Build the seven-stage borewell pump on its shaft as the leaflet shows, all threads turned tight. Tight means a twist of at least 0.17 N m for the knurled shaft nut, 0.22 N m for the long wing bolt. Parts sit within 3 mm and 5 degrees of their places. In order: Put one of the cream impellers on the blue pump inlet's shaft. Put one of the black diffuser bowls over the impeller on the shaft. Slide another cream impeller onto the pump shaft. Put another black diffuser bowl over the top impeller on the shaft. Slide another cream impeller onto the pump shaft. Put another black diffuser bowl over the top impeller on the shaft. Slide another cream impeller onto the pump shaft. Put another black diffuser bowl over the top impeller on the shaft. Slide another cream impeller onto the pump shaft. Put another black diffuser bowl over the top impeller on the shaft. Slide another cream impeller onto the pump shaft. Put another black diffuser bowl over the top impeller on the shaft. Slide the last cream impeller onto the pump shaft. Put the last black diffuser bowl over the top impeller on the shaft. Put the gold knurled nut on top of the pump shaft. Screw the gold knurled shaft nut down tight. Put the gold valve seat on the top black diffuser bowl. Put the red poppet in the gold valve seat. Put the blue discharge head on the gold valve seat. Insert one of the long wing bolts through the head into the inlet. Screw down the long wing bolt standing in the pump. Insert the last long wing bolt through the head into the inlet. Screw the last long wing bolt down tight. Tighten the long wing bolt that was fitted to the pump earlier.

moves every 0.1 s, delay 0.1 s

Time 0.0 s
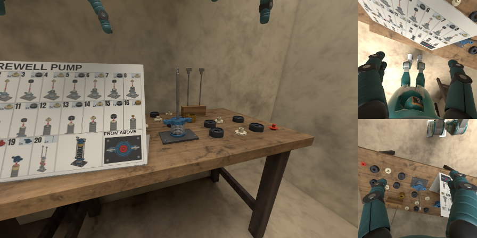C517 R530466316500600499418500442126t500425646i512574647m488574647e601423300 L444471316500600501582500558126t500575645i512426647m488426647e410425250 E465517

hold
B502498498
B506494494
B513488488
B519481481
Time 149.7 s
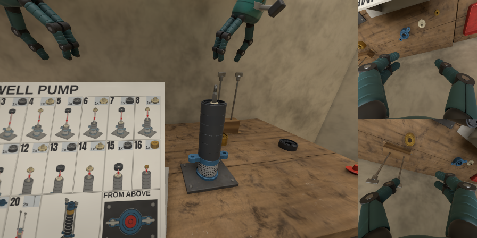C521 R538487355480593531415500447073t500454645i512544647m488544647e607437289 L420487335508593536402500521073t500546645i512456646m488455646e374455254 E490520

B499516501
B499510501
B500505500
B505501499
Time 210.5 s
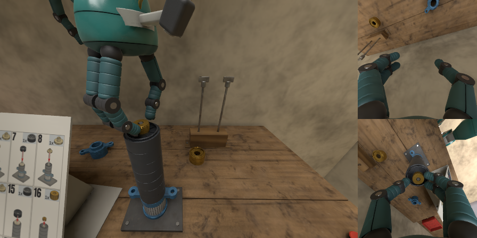C529 R484522290500600500472500404028t500476645i512521647m488522647e559471290 L439491344514593535407500537073t500546645i512456646m488455647e387459269 E500529

R500500500501441500500
R500500500501441500500
R500500500501442500500
R500500500501442500500e500495501
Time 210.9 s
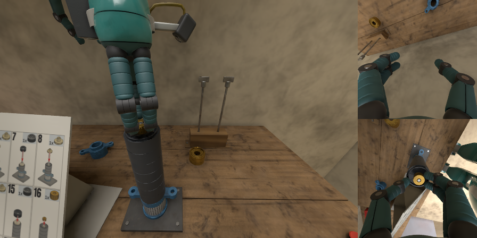C529 R484522290500600500557500418028t500476645i512521647m488522647e559471290 L439491344514593535407500537073t500546645i512456646m488455647e387459269 E500529

R500501500501442500500
R500502500500445500500
R500501500500466500500
R500501500500488500500
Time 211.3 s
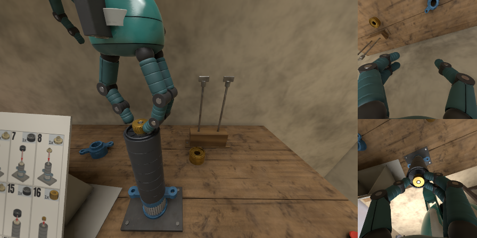C529 R484523290500600500597500477028t500476645i512521647m488522647e559470291 L439490344514593535407500537073t500546645i512456646m488455647e386459269 E500529

hold
R500500500
Rt500503500i500496500m500496500
Rt500504500i500495500m500495500
R500501499t500504500i500495500m500495500
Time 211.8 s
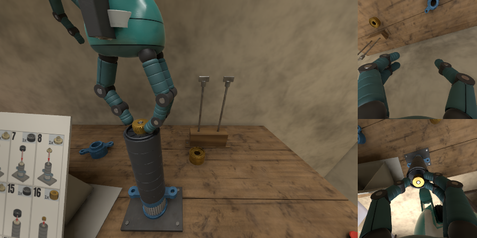C529 R484523290500600500598500478024t500479645i512519647m488520647e559470291 L439490344514593535407500537073t500546645i512456646m488455647e387459269 E500529

Rt500504501i500495500m500499500
R500501500500504500500t500504501i500495500
R499501501500525500500t500505500i500495500
R500501500500547500500t500502499i500499499m500498499
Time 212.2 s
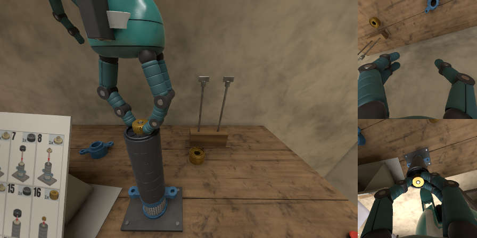C529 R484523290500600500596500471018t500482646i512515647m488519647e559470291 L439490344514593535407500537073t500546645i512456646m488455647e387459269 E500529

R500500500499556500500t500513494i500490496m500487496
R499500500499558500500t500525487i500480491m500477491e500500500
R499500499499559500500t500532481i500474487m500472487
R498500499500559500500
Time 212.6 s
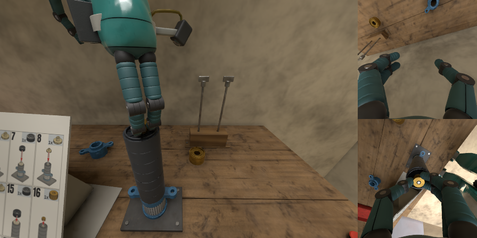C529 R484523290500600500531500405013t500485645i512513646m488517647e559471291 L439490344514593535407500537073t500546645i512456646m488455647e386459269 E500529

R497499500500558500500t500530482m500473487
R497499500500558500500
R496499500500559501500
R496499501500559501500
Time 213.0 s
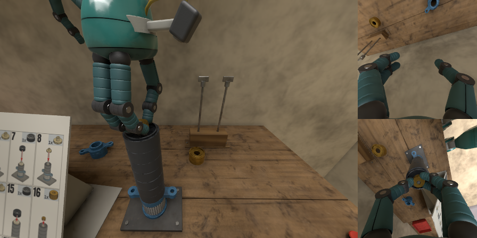C529 R485523290501600500446500416013t500485644i512513646m488517646e559473291 L439490344514593535407500537073t500546645i512456646m488455647e386459269 E500529

R496499502500559501500e498500500
R495499503500558500500e498499500
R496499503500559500500e498501500
R496499504500559500500e499502500
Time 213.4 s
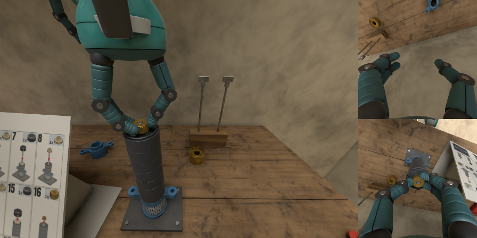C529 R484524289501600499401501489013t500485645i512512646m488516646e559473291 L439490344514593535407500537073t500546645i512456646m488455647e386459269 E500529

R497499505500559500500
R497499505500559500500
R498499505501559500500
R499500505501559500500
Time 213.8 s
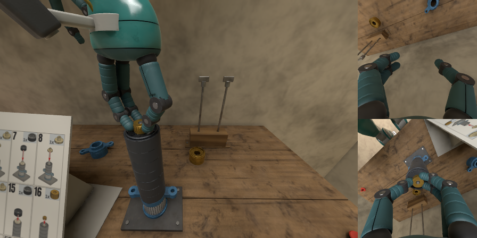C529 R484523289500600499429501570013t500484645i512511646m488516646e558475291 L439490344514593535407500537073t500546645i512456646m488455647e386459269 E500529

R500500505500559500500
R500499505500559500500
R501499505500559500500
R501500504500559500500i500478489m500475489e502490501
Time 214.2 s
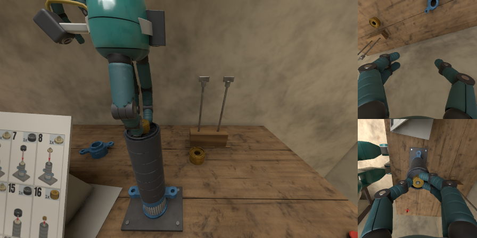C529 R483523289500600499509501600012t500484645i512511646m488516646e558478290 L439490344514593535407500537073t500546645i512456646m488455647e387459269 E500529

R501499504500559499500e502485501
R502499503500559499500e501494500
R502500503500559500500
R502500502499555500500
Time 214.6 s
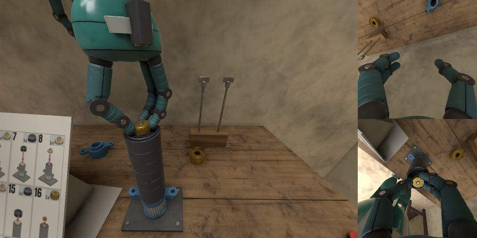C529 R484524290500600500584500555012t500484645i512511646m488516646e558475290 L439490344514593535407500537073t500546645i512456646m488455647e387459269 E500529

R502499502499534500500
R501499501500512500500
hold
hold
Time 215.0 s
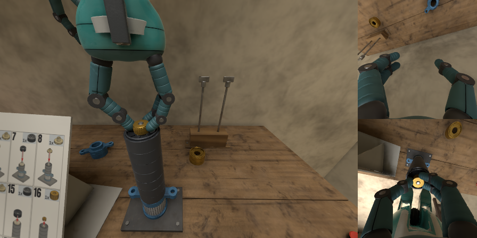C529 R484524290500600500596500527013t500484645i512511646m488516646e558476290 L439490344514593535407500537073t500546645i512456646m488455647e387459269 E500529

Rt500523489i500485493m500482492
R501498501t500508497i500495498m500494498
R501497501t500499500i500501500m500501500
R501496501500496500500t500498500i500502500m500502500
R501496501501476500500t500498500i500503500m500503500
R500498500501455500500t500497500i500504500m500504500
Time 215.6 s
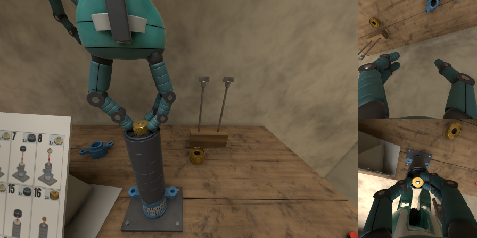C529 R484523290500600500594500534018t500480646i512513646m488518647e558475290 L439490344514593535407500537073t500546645i512456646m488455647e387459269 E500529

R500500499500445500500t500496499i500508500
R500500500500444500500t500496499e501494501
R500500500501444500500t500498500
R500500500501443500500t500500501
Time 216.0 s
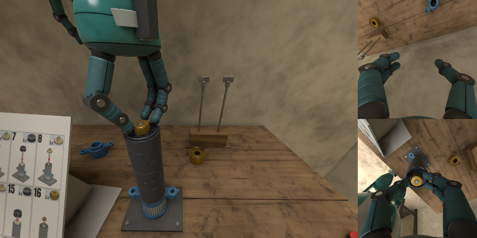C529 R484522291500600500540500592028t500476645i512520646m488522647e559473290 L439491344514593535407500537073t500546645i512456646m488455647e387459269 E500529

R500500500500444500500
R500500500500443500500t500501500
R500500500501443501500
R500500500501444501500
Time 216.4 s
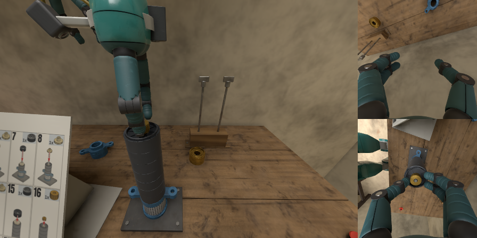C529 R484522290500600500466500594028t500476646i512521646m488522647e558472290 L439490344514593535407500537073t500546645i512456646m488455647e387459269 E500529

R500500500500444500500t500501500
R500500500500443500500e500494500
R500500500501443500500
R500500501501444500500
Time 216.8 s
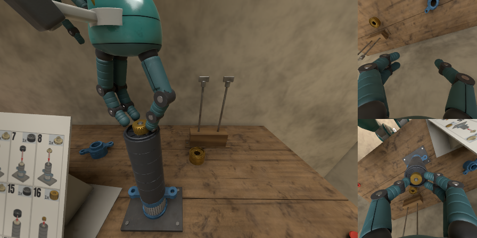C529 R484522290500600499406500535028t500477646i512521646m488522647e559471290 L439490344514593535407500537073t500546645i512456646m488455647e387459269 E500529

R500500500501444500500
R500500500501443500500
R500500500501443500500
R500500500500444500500
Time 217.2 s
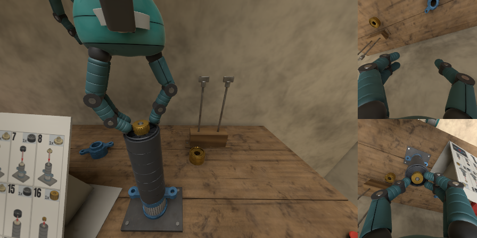C529 R484522290500600500412500452027t500477646i512521646m488522647e559471290 L439491344514593535407500537073t500546645i512456646m488455647e387459269 E500529

R500501500500444500500
R500502500501447500500
R500502500501467500500
R500500500500489500500
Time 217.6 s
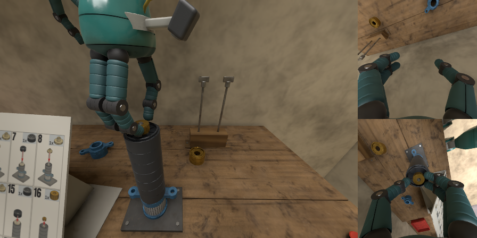C529 R484523290500600500483500402027t500477646i512521646m488522647e559471290 L439491344514593535407500537073t500546645i512456646m488455647e387459269 E500529

hold
hold
R501501499t500504500i500497501m500496500
R502502499t500505500i500496501m500495500e503498500
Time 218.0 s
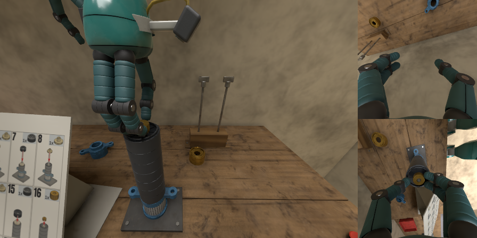C529 R484523290500600500486500401027t500477646i512521646m488522647e559471290 L439490344514593535407500537073t500546645i512456646m488455647e387459269 E500529

R502502499t500505500i500496500m500495500e503498501
R501502499500503500500t500500499i500495500m500495500e501500500
R500501500500520500500t500498500i500494500m500500499e500501500
R500501500499539500500t500499500m500501500
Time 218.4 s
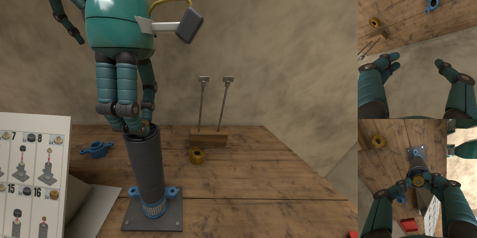C529 R485523290500600500481500402020t500480645i512517647m488518647e560470291 L439490344514593535407500537073t500546645i512456646m488455647e387459269 E500529

R500501500499548500500t500513496i500491497m500490497
R499500501500549500500t500526489i500484492m500479492
R499501501500549500500t500534481i500476487m500471487
R499501501499549500500m500473487
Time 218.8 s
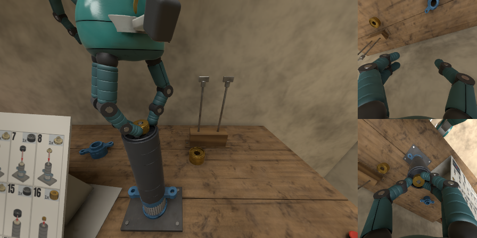C529 R485524290500600500416500446017t500482645i512515646m488516646e559471291 L439490344514593535407500537073t500546645i512456646m488455647e386459269 E500529

R499501501499549500500
R499501501499546501500m500475488
R499501501500531501500e502500500
R499500501500514501500
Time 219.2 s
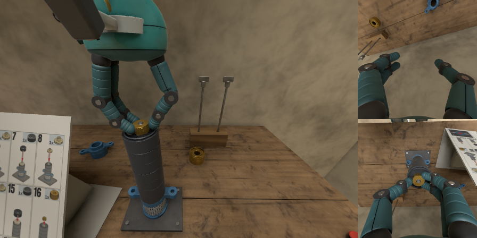C529 R485524290501600500400501502016t500482645i512516647m488514646e559472290 L439490344514593535407500537073t500546645i512456646m488455647e386459269 E500529

R499500501499507502500i500473486m500478489
R499501500499506502500
R499501500500505502500i500474487m500477488
R498500500500505501500
